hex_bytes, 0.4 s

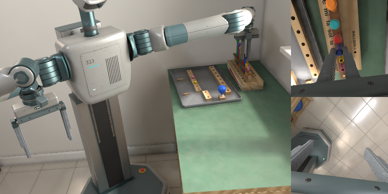R -382 545 751, 0 100 0, -85 0 -53, 128. L 522 673 1614, 0 100 0, 100 0 -1, 18. Base. Camera 833, -6 48 88, 99 12 0

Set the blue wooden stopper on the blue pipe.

8027F57FD80080080000080580978F800800800BF8800800800
